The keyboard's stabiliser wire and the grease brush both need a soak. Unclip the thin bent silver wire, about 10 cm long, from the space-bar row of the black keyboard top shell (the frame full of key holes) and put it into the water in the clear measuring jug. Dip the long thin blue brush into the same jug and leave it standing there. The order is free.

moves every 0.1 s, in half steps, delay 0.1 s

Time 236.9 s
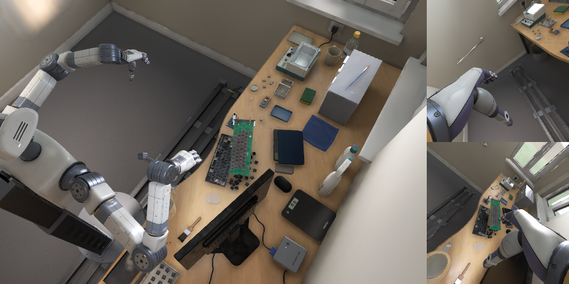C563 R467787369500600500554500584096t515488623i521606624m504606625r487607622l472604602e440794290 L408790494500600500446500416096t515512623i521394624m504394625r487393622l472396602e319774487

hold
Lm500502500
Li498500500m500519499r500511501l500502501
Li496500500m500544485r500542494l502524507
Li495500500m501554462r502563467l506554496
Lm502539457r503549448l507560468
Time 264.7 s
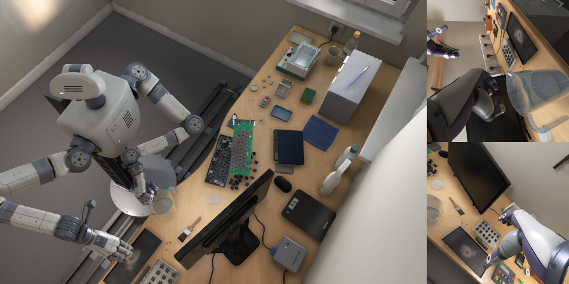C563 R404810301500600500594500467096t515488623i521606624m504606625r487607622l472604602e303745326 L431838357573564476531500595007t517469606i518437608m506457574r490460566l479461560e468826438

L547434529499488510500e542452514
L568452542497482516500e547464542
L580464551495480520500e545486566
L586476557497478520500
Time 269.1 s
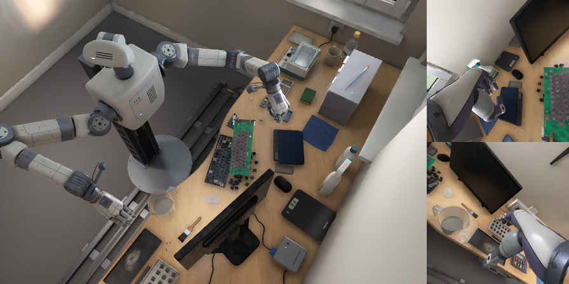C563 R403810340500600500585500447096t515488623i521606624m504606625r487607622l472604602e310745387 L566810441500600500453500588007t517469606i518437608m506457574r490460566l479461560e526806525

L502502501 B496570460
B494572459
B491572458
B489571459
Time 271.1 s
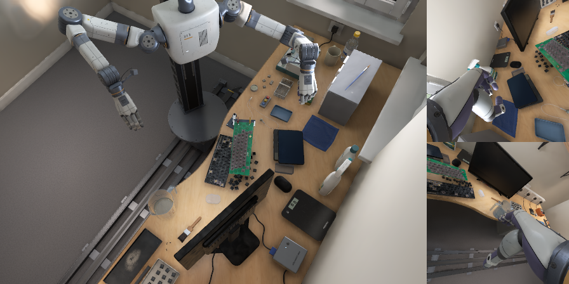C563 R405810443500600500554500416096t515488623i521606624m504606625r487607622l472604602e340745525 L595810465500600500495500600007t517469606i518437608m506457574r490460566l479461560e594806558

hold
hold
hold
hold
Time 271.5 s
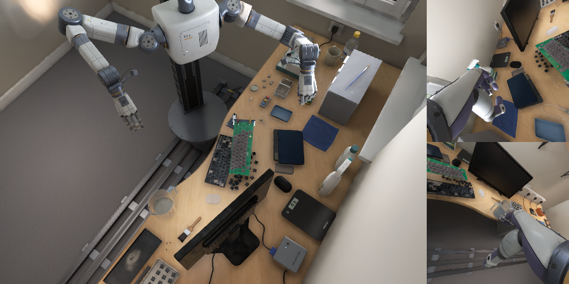C563 R405810443500600500554500416096t515488623i521606624m504606625r487607622l472604602e340745525 L595810465500600500495500600007t517469606i518437608m506457574r490460566l479461560e594806558

hold
hold
L521502512500494500500
L547504525500486500500
L577506541500476500500
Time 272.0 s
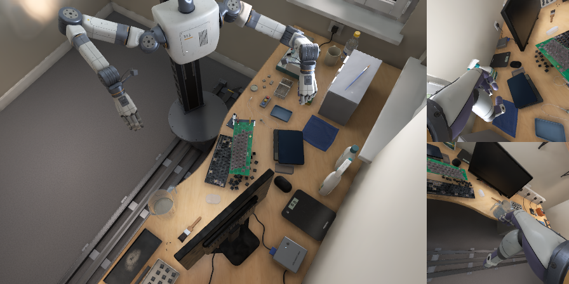C563 R405810442500600500554500416096t515488623i521606624m504606625r487607622l472604602e340745525 L597810466500600500492500600007t517469606i518437608m506457574r490460566l479461560e595806560

L595508550500472500500
L606508556500470500500
L604508555500470500500
L603506552500468500500
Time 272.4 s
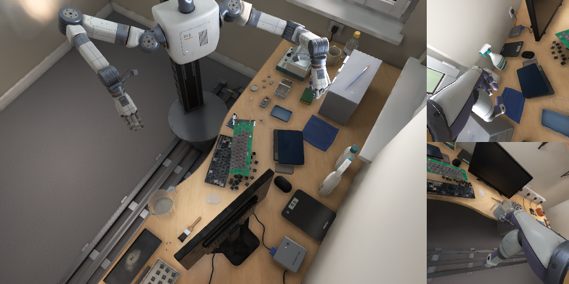C563 R405810443500600500554500416096t515488623i521606624m504606625r487607622l472604602e340745525 L616812476500600500473500596007t517469606i518437608m506457574r490460566l479461560e597805570

L604506553500468500500
L602508554500470500500
L604508555501470498500
L604508555501468498500
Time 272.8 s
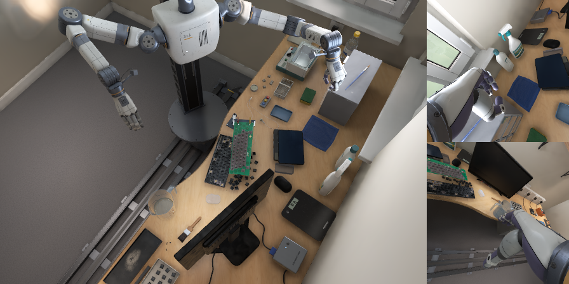C563 R405810443500600500554500416096t515488623i521606624m504606625r487607622l472604602e340745525 L634813486499600500456500590007t517469606i518437608m506457574r490460566l479461560e598803575

L603508552501468498500
L597512550500468500500
L586516545500472500500
L570524537501478498500
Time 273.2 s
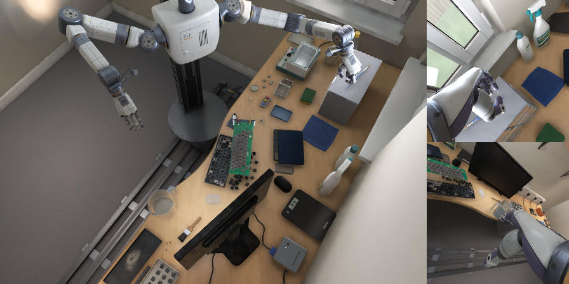C563 R405810443500600500554500416096t515488623i521606624m504606625r487607622l472604602e340745525 L657816498499600500435500576007t517469606i518437608m506457574r490460566l479461560e599801578

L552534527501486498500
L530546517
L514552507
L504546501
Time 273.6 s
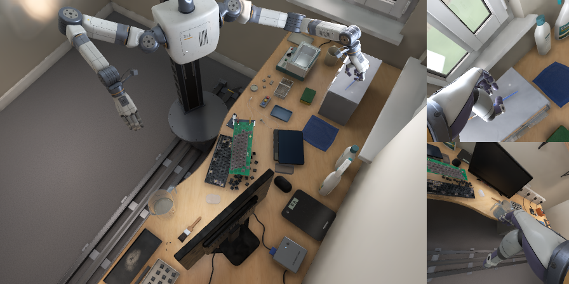C563 R405810443500600500554500416096t515488623i521606624m504606625r487607622l472604602e340745525 L666823503499600500429500570007t517469606i518437608m506457574r490460566l479461560e599803579

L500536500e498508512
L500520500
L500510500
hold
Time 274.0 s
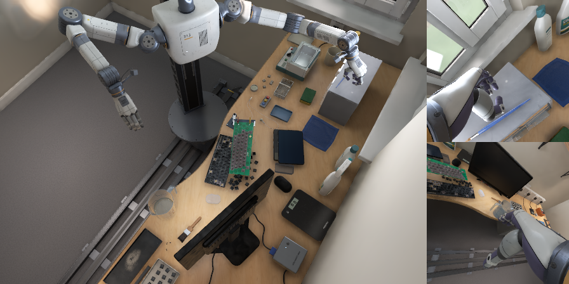C563 R405810443500600500554500416096t515488623i521606624m504606625r487607622l472604602e340745525 L666829503500600500429500570007t517469606i518437608m506457574r490460566l479461560e598804580

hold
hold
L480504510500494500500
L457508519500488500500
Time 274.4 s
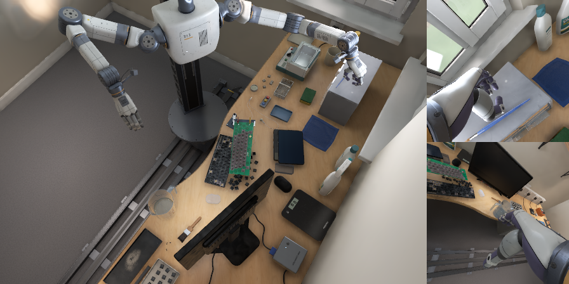C563 R405810443500600500554500416096t515488623i521606624m504606625r487607622l472604602e340745525 L666830503500600500429500570007t517469606i518437608m506457574r490460566l479461560e598804581

L450512523500488500500
L455514520500490500500
L473518512500494500500
L488520504
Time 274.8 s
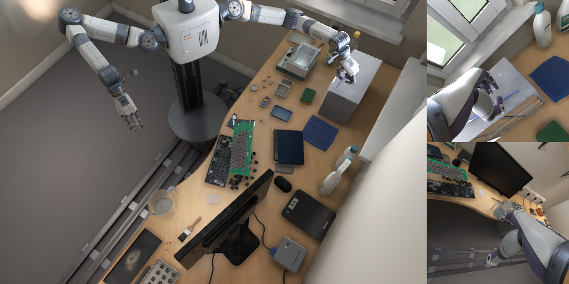C563 R405810443500600500554500416096t515488623i521606624m504606625r487607622l472604602e340745525 L657832507500600500423500564007t517469606i518437608m506457574r490460566l479461560e597805592

L498516499
L500508500
hold
hold
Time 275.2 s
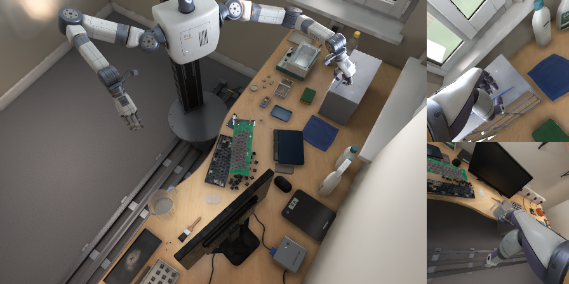C563 R405810443500600500554500416096t515488623i521606624m504606625r487607622l472604602e340745525 L656835507500600500423500564007t517469606i518437608m506457574r490460566l479461560e597806592

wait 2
L502504501
L502508501
L500510500
L500510500
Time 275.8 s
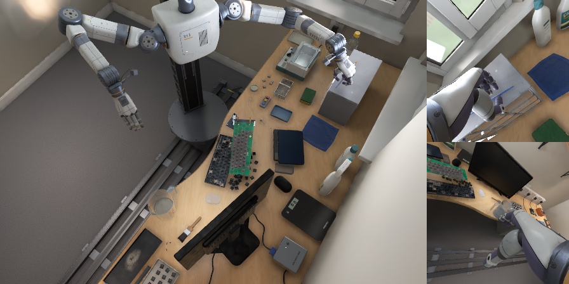C563 R405810443500600500554500416096t515488623i521606624m504606625r487607622l472604602e340745525 L656836507500600500423500564007t517469606i518437608m506457574r490460566l479461560e597806592

L500510500
L500510500
L500510500
L500500500
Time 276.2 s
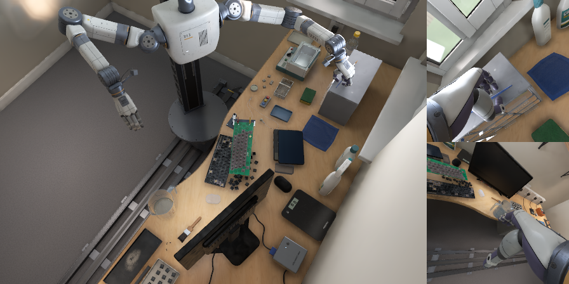C563 R405810443500600500554500416096t515488623i521606624m504606625r487607622l472604602e340745525 L656837507500600500423500564007t517469606i518437608m506457574r490460566l479461560e597806593

hold
hold
L500500500
Li499499500
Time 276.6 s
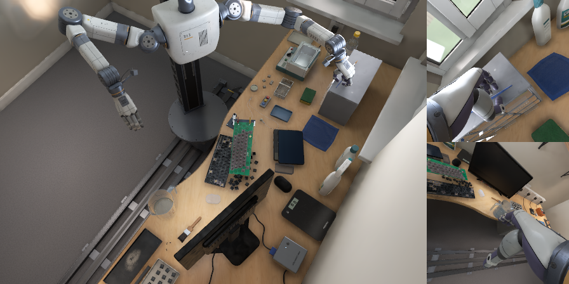C563 R405810443500600500554500416096t515488623i521606624m504606625r487607622l472604602e340745525 L656837507500600500423500564007t517469606i518437608m506457574r490460566l479461560e597806593

hold
Lt500495500i500505500
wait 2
Li501505500
Lt500499500i501505500
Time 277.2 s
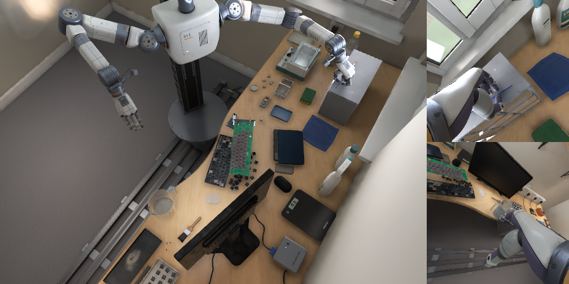C563 R405810443500600500554500416096t515488623i521606624m504606625r487607622l472604602e340745525 L656837507500600500423500564000t517464606i518441608m506457574r490460566l479461560e597806593

Lt500499500i500505500
Lt500498500i500505500
Lt500497500
L500502500t500496500
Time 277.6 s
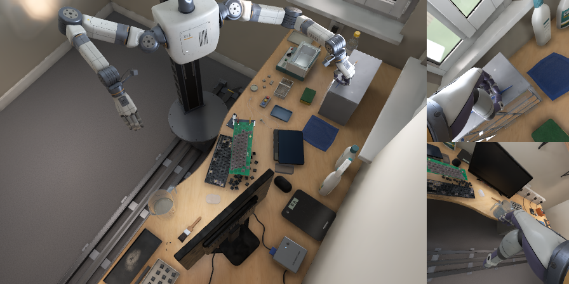C563 R405810443500600500554500416096t515488623i521606624m504606625r487607622l472604602e340745525 L656837507500600500423500564000t517463607i519447608m507457574r490460566l479461560e597806593

Lt501497498i501503498m500500499r500500499
Lt501494495i502507495m500500497r500500497l501500498
L500504500t501490493i502511492
Lm500500497r500500497l501500497
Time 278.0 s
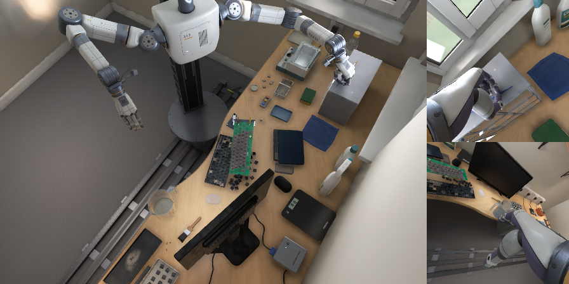C563 R405810443500600500554500416096t515488623i521606624m504606625r487607622l472604602e340745525 L656837507500600500423500564000t518462606i520448608m507457572r490460564l479461559e597806593

Lm500500497r500500497
Lm500500497l501500497
L500504500m500500497r500500497
hold
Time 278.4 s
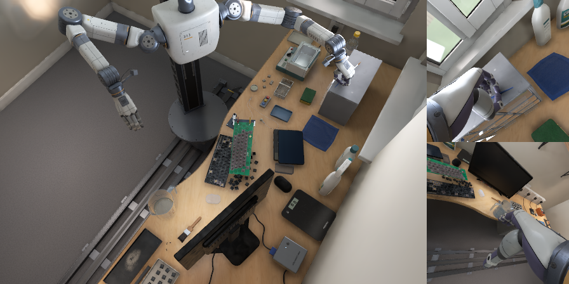C563 R405810443500600500554500416096t515488623i521606624m504606625r487607622l472604602e340745525 L656837507500600500423500564000t517462606i520448608m507457568r491460560l480461555e597806593

Lt502490494m500500497r499500497l500500498
hold
Li501511493m500500497r500499498l500499498
hold
hold
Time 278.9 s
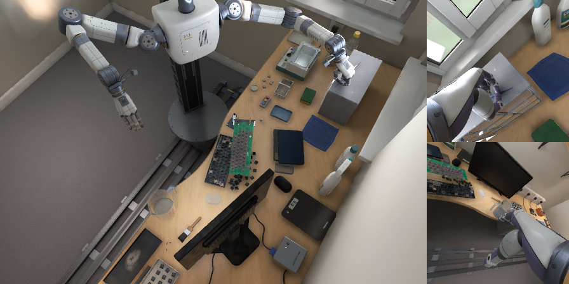C563 R405810443500600500554500416096t515488623i521606624m504606625r487607622l472604602e340745525 L656837507500600500423500564000t517462606i520448608m507457564r490459558l479460552e597806593

Lm500499499r499499499l500499499
hold
hold
L502498501t502489495m500499499r500498499l500499499
L502494501
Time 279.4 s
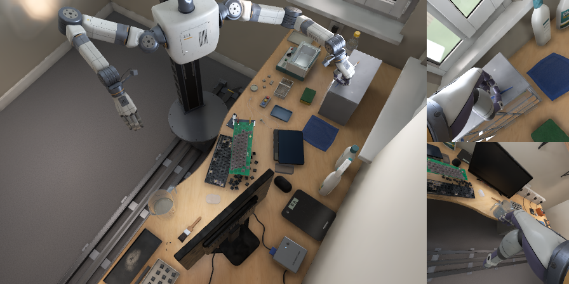C563 R405810443500600500554500416096t515488623i521606624m504606625r487607622l472604602e340745525 L656837507500600500423500564000t517462606i519448608m507455563r490458556l478459551e597806593

L502486501
L500476500
L500454500
L500436500
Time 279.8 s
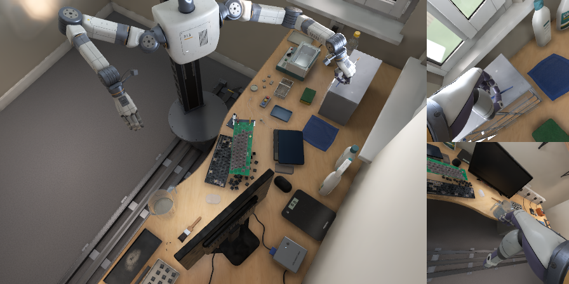C563 R405810443500600500554500416096t515488623i521606624m504606625r487607622l472604602e340745525 L656832507500600500423500564000t517462606i519448608m507455562r490457556l478458551e597805592

L496424499
L487426495
L472436488499500502500
L453452482497500503500
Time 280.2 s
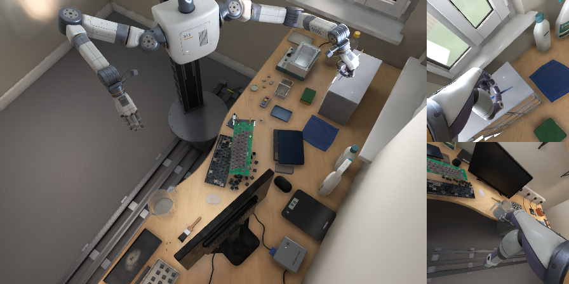C563 R405810443500600500554500416096t515488623i521606624m504606625r487607622l472604602e340745525 L655819507500600500423500564000t517462606i519448608m507455562r490457556l478458551e598802590

L433470475494500506500
L416482469493500508500
L404490465491500507500
L399494463491502507500
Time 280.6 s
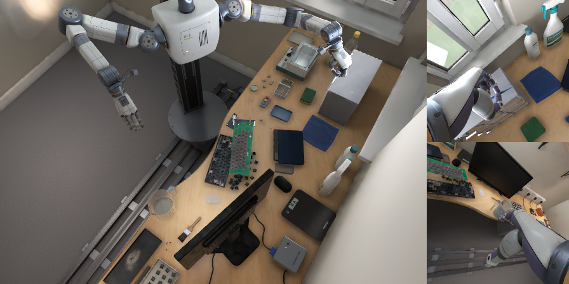C563 R405810443500600500554500416096t515488623i521606624m504606625r487607622l472604602e340745525 L638813500496600495423500564000t517462606i519448608m507455562r490457556l478458551e598802589

L397498462493502508500
L395498460493500508500
L395498460493500508500e497514478
L395498462491500507500
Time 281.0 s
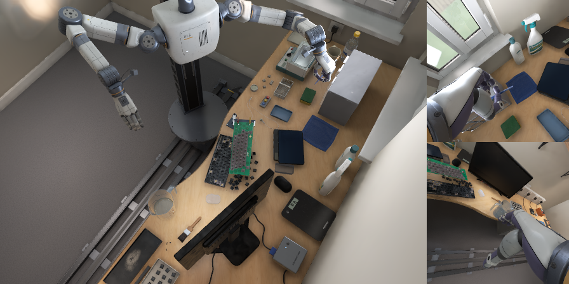C563 R405810443500600500554500416096t515488623i521606624m504606625r487607622l472604602e340745525 L619813493492599490423500564000t517462606i519448608m507455562r490457556l478458551e598805587

L397496462491500507500
L395498462493500508500
L395498460493500508500
L395498460491500507500
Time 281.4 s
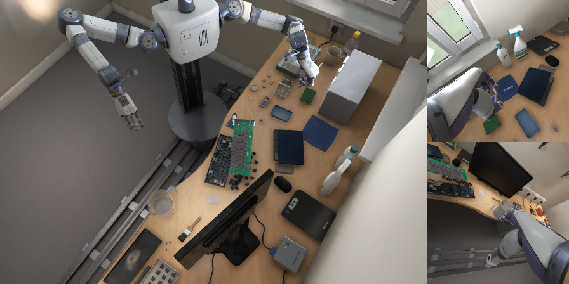C563 R405810443500600500554500416096t515488623i521606624m504606625r487607622l472604602e340745525 L598812485487598484423500564000t517462606i519448608m507455562r490457556l478458551e597809580

L395498460491502507500
L397496462491502507500
L397498462493500508500
L397498462492500510500
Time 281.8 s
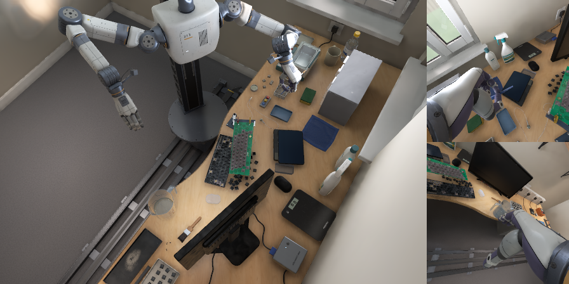C563 R405810443500600500554500416096t515488623i521606624m504606625r487607622l472604602e340745525 L577811477482596478423500564000t517462606i519448608m507455562r490457556l478458551e594814568

L395498460492500510500e474512428
L397498462493500508500e482494437
L414496468494500506500e485488446
L436498476494502504500e485496459
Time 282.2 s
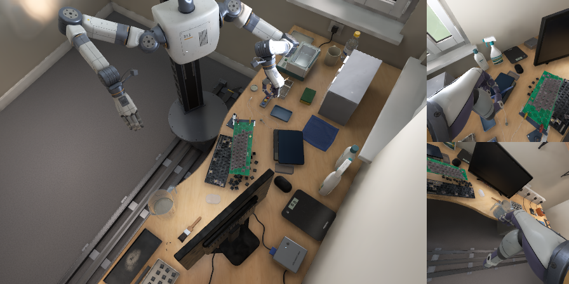C563 R405810443500600500554500416096t515488623i521606624m504606625r487607622l472604602e340745525 L555811468477593473423499564000t517462606i519448608m507455562r490457556l478458551e588815551

L464500488
L485500495
L498500499
hold
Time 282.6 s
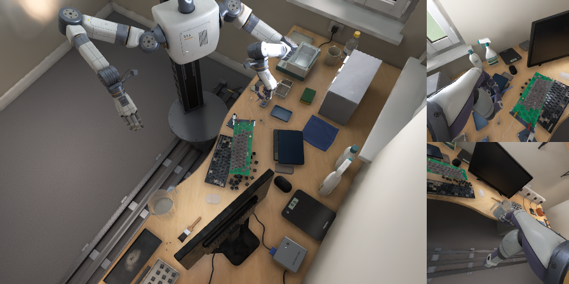C563 R405810443500600500554500416096t515488623i521606624m504606625r487607622l472604602e340745525 L550811466475593472424500565000t517462606i519448608m507455562r490457556l478458551e587815547

hold
hold
B501498500
B504492500
B509484500
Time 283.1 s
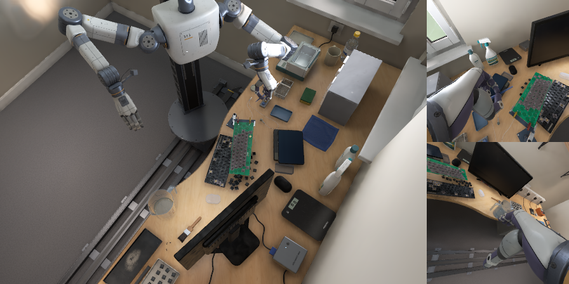C563 R404810442500600500554500416096t515488623i521606624m504606625r487607622l472604602e340745525 L550811466475593472424500565000t517462606i519448608m507455562r490457556l478458551e587815547

B514475500
B518467500
B522460500
Lt502490495i503512491 B525454499
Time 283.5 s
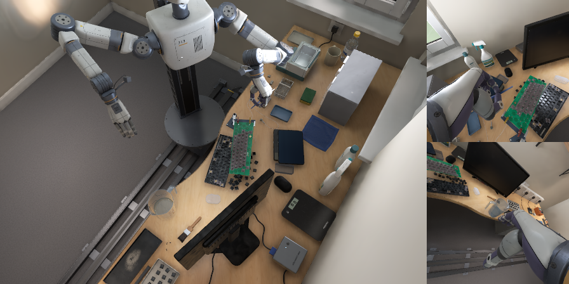C563 R397810431500600500554500416096t515488623i521606624m504606625r487607622l472604602e333745515 L543811455475593472424499565000t517462606i519448608m507455562r490457556l478458551e580815538

B528449499
B530445500
B532441500
B533440500
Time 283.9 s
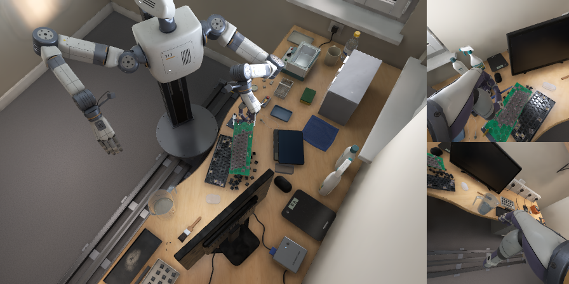C563 R383810410500600500554500416096t515488623i521606624m504606625r487607622l472604602e320745495 L528811433475593472424499565000t518462606i519448608m507455562r490457556l478458551e567815517

B533439499
B533440499
B532443500
B530446500
